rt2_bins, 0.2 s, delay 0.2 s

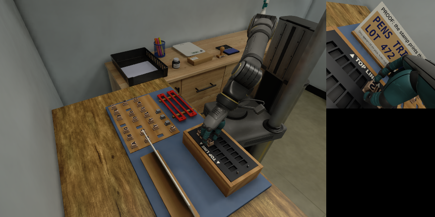R 367 286 100, 3 0 -100, 95 30 3, 11, tips 18 20 105, 17 58 106, 4 28 69. Base. Camera 601 609 550, -19 -73 -65, -96 27 -1

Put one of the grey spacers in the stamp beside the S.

0 143 98 128 128 129 124 222 128 128 128 128 128 128 128 128 128 128 128 128
